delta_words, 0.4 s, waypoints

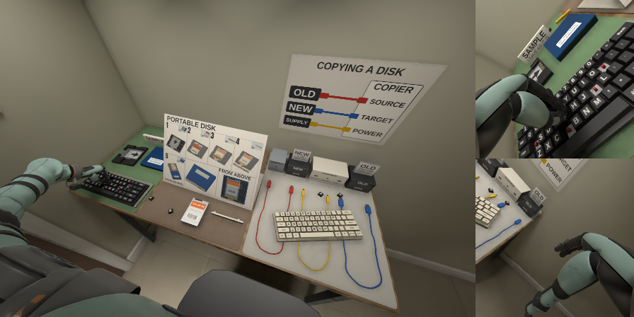R 540 386 24, 0 100 0, 32 0 95, 81, tips 13 -10 103, 18 89 104, 3 90 105. L -585 592 430, 0 100 0, -32 0 -95, 0, tips 13 -34 104, 20 -41 105, 5 -41 105. Base. Head 19 43. Camera 628, -2 73 68, 100 2 0

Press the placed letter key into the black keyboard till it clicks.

R right 0 L down 4 near 1 tipaway 0t501493498i499503499m500504499 B500500500
